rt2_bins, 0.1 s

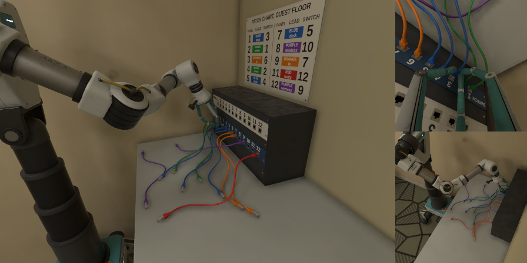R 692 121 921, 42 7 -91, -15 99 1, 7, tips 0 -19 200, 5 2 201, -5 2 200. Base. Camera 395 -685 1262, 22 89 -40, 96 -27 -6

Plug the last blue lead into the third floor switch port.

0 128 128 128 128 128 128 228 128 141 124 114 120 119 143 119 119 128 128 128
